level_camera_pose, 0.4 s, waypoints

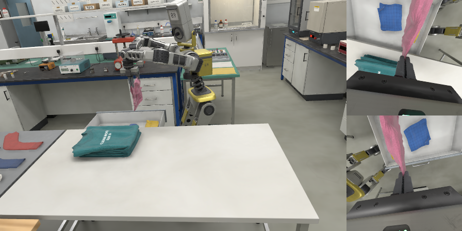R -305 504 1788, 0 100 0, -100 -1 7, 2. L -319 503 1595, 0 100 0, 100 0 -6, 2. Base. Camera 1571, -4 42 91, 100 8 0
R424626697500600500400499507002 L420626649500600500600500494002 B500500500

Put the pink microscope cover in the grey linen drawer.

R424626696499600500400499507001 L421626648500600500600500493002 B503500484
